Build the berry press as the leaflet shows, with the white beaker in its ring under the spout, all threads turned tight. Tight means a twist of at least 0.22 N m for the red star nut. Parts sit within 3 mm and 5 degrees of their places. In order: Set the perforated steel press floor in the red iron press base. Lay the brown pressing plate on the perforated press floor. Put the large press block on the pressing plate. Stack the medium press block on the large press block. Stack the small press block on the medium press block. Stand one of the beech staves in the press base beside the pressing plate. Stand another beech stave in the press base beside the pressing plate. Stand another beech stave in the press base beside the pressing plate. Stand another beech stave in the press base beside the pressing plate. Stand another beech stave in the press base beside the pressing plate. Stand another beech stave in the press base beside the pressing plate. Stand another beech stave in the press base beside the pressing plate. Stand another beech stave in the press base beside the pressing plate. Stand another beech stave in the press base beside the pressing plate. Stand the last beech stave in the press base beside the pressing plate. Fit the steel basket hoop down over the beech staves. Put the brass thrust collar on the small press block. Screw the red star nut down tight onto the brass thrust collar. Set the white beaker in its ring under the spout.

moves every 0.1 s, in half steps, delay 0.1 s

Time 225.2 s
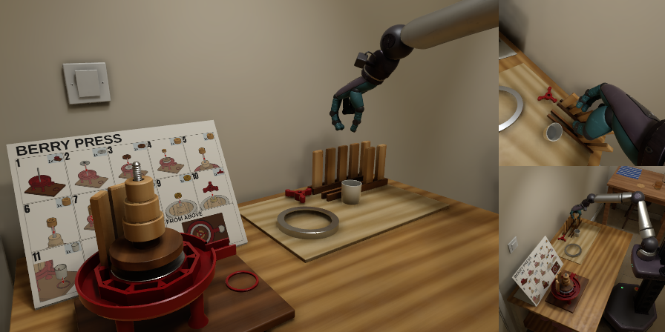C517 R567547488499600500438499578026t515526624i524567625m507567626r490540566l479539559e635473397

R592532585502520499500
R590534580502520499500e507558530
R576534569500516500500
R562534553500514500500
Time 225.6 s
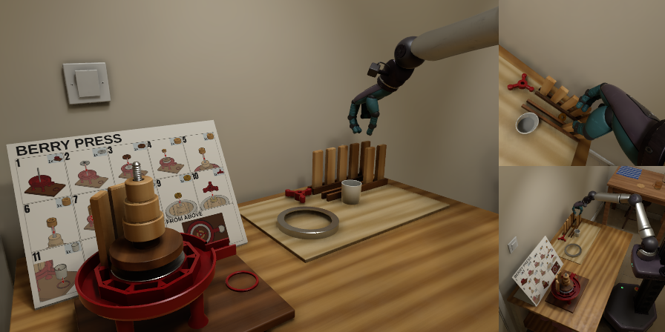C517 R584554504499600500448499585026t515526624i524567625m507567626r490540566l479539559e637483402

R540528534
R524524520
R513514509
hold
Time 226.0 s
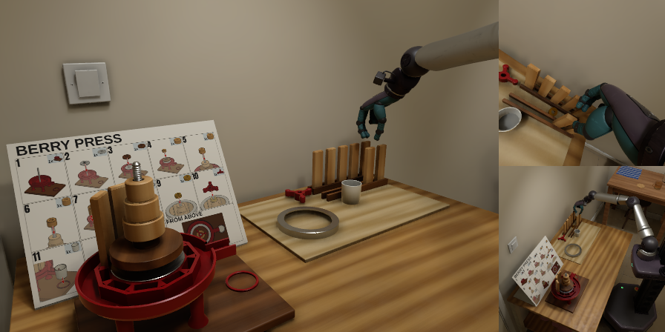C517 R588558508499600500450500587026t515526624i524567625m507567626r490540566l479539559e637489404

hold
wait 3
R498498496
R497496495
hold
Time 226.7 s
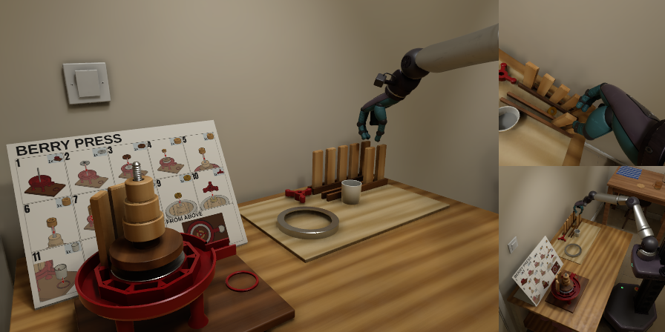C517 R588558508499600500450499587026t515526624i524567625m507567626r490540566l479539559e637489404

hold
hold
R498508496
R498520496
R498536496499500498500
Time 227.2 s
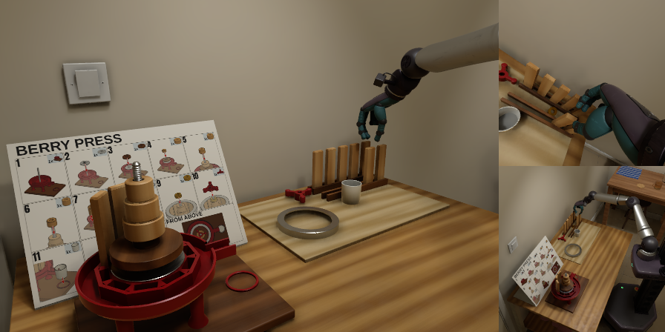C517 R588559508499600500450499587026t515526624i524567625m507567626r490540566l479539559e637489404

R499542498
R499540498
R501530497
R500516496
